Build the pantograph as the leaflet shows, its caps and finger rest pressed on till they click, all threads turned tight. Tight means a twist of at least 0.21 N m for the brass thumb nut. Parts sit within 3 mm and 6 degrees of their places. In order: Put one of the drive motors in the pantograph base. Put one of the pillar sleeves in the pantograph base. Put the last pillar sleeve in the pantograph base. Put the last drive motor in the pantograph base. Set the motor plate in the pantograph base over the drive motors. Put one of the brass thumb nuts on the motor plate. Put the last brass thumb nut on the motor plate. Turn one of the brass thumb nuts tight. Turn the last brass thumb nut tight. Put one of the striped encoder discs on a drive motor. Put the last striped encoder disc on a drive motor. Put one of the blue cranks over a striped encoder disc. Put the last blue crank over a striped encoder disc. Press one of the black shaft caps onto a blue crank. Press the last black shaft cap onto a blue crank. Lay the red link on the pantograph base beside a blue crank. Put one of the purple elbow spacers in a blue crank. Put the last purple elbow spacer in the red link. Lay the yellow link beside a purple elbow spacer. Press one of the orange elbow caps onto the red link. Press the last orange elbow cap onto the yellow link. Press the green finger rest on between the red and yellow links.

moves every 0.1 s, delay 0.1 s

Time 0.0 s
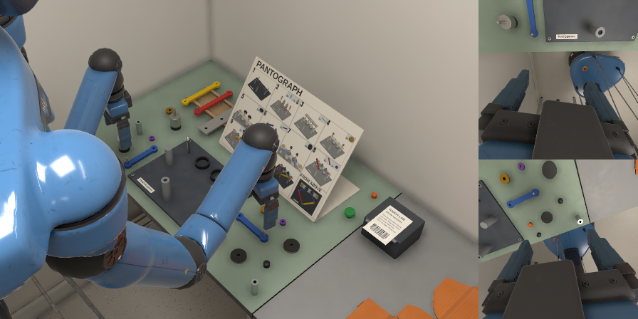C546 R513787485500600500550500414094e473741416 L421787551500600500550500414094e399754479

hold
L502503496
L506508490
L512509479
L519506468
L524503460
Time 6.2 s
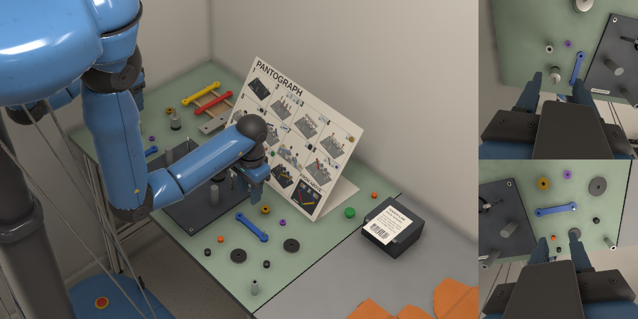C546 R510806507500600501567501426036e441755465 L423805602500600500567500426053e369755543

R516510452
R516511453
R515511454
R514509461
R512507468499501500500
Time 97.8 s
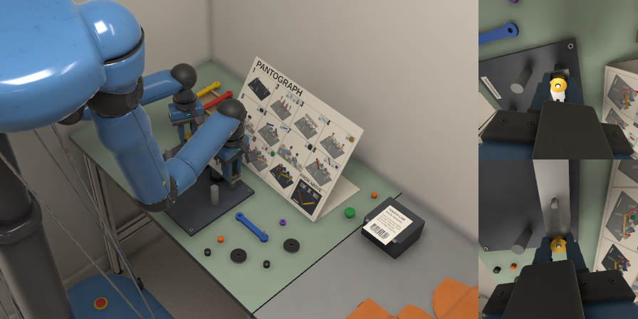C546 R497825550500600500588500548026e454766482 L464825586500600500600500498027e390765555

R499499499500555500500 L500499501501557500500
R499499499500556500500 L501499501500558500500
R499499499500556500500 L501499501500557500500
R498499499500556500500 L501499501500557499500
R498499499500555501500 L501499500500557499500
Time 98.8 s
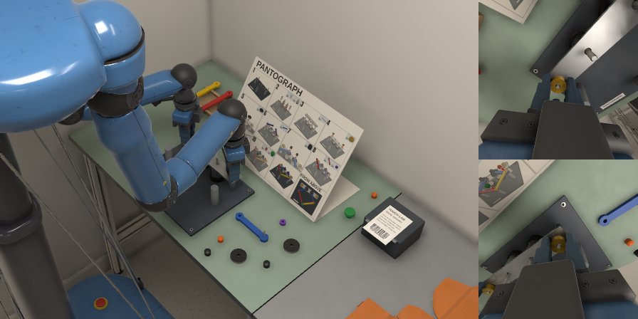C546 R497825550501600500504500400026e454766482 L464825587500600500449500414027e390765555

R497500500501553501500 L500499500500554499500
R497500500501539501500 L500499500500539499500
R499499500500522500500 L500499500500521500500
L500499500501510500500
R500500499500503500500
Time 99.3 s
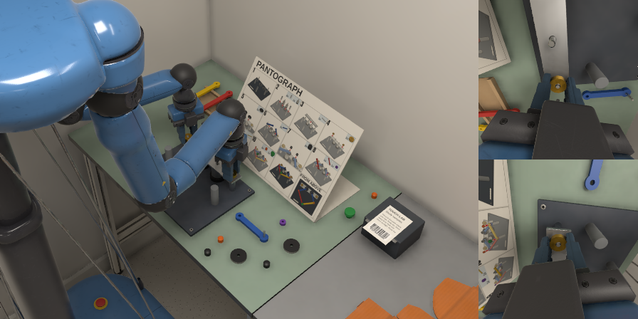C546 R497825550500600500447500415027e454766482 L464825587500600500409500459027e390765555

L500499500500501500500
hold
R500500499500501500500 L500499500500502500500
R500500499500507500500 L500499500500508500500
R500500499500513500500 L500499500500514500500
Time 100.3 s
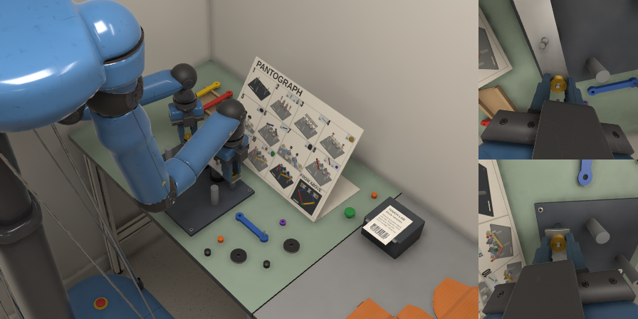C546 R497825550500600501435501424026e454766482 L464825587500600500404500472027e391765555

R499500499500514501500
R500499499499510501500
R500500499499505500500
hold
hold
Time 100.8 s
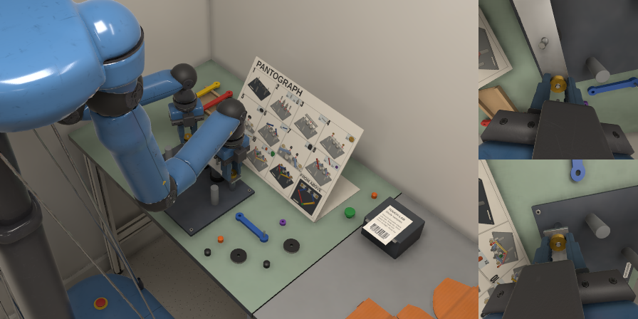C546 R497825550500600500426500433026e454766482 L464825587500600500404500472027e391765555

R500500498500508500500
R500500498500515500500
R499500499500511500500
hold
hold
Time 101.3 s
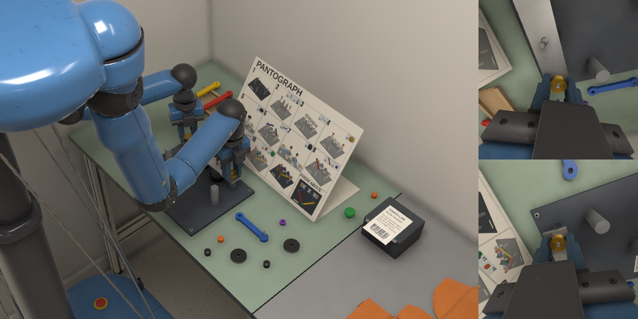C546 R497825550501600500417501444027e454766482 L464825587500600500404500473027e391765555

R499500499500506501500
R499500499500510501500
R499500499500510500500
R499500499500508500500
hold
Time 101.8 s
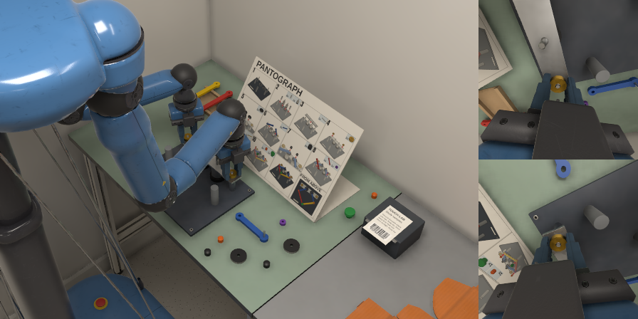C546 R497825550500600500410501456027e454766482 L464825587500600500404500473027e391765555

hold
R499500499500509500500
R499500500500517500500
R499499500500518501500
R499499499500514501500
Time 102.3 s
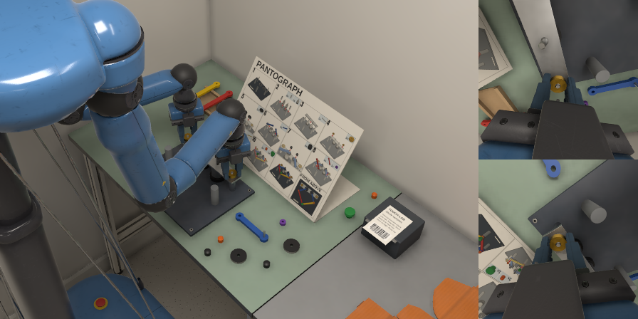C546 R497825550500600500403500474027e454766482 L464825587500600500404500473027e391765555

R499500499500509500500
hold
hold
R499500499499505501500
R499500499499508501500
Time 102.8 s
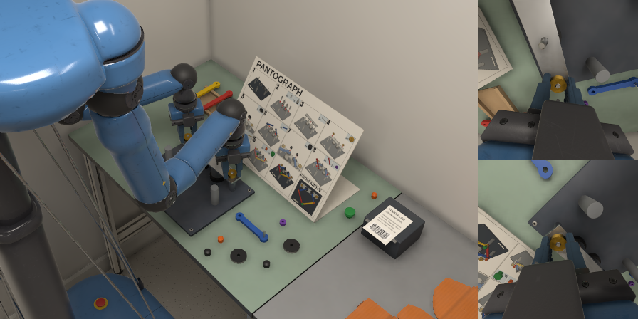C546 R497825550500600500401500484027e454766482 L464825587500600500404500473027e391765555

R499500499500506500500
hold
hold
R499500499500501500513 L501500499500500499514
hold
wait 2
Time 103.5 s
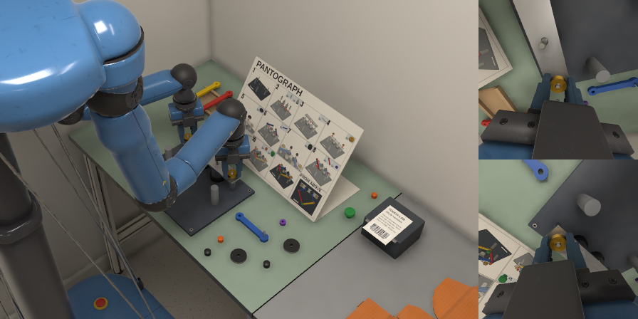C546 R497825550500600500401500489029e454766482 L464825587500600500404500473028e391765555

R499499500
L499500500
R500498501 L499498500
R500493501 L499492500
R501486499500498500522 L498486500500498500500
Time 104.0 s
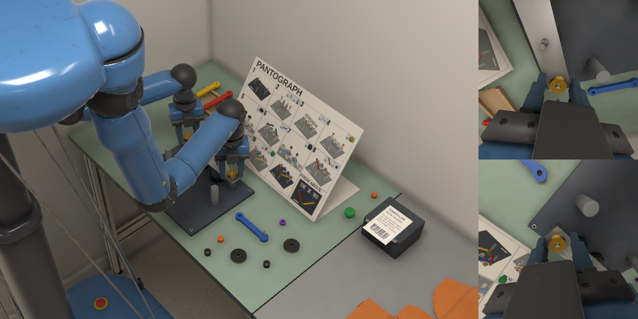C546 R497825550500600500401500490040e454766482 L464825586500600500404500473041e390765554

R507482491500489500500 L491483499500487501500
R514483482500479500500 L484483498500475500494
R519492475500470500500 L479489498500467500500
R523502471500464500500 L476497498500463500500
R524507470499463500500 L475502498500462500500
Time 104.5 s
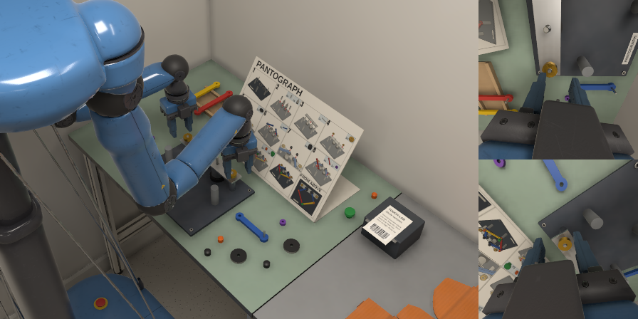C546 R503818541500600501411500454062e454766478 L456817586501600500423501437035e383767552

R524509471499463500500 L475504498500462500500
R524509471500462500500 L475505498499462501500
R524508470500462500500 L476505498499462501500
R524509470500462499500 L476509498500462500500
R524509470500462499500 L475513497500462500500
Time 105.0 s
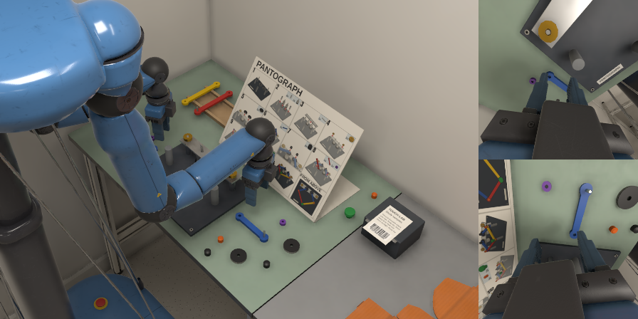C546 R517823525499600501464500407062e455767474 L442820585500600500486500401035e371768546

R524508470499463499500 L475515498500462500500
R525508471499462499500 L476515498500463500500
R524508471499462500500 L479514498500467500500
R523508472500464500500 L483512499500473500500
R521507475500468499500 L488508499500482501500
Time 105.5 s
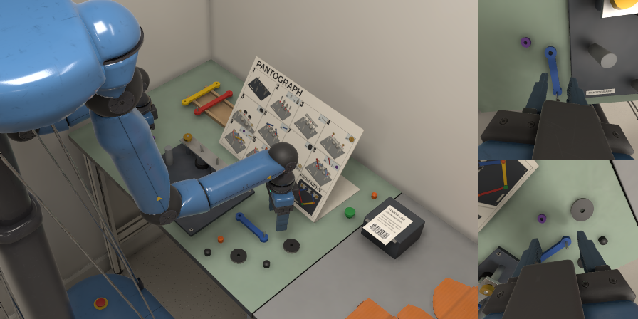C546 R530828508499600500535500406062e459766473 L430828584501600500551499414035e362767540

R517505479500474499500 L493505499500489501500
R511504486499482500500 L497502500
R506502492499489500500
R503500497500495499500
R501500499
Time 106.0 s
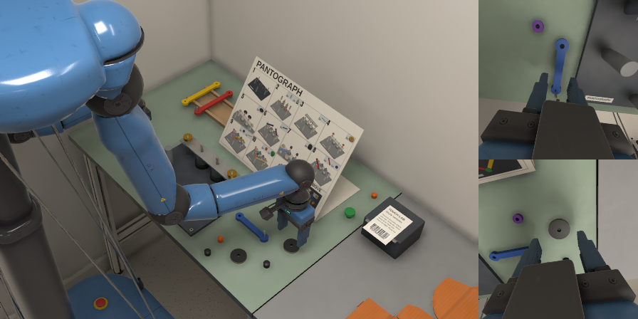C546 R537830500500600500566500425062e462766473 L427830584500600500563500422035e361767539

hold
hold
R500506500
R500513501
R500520501
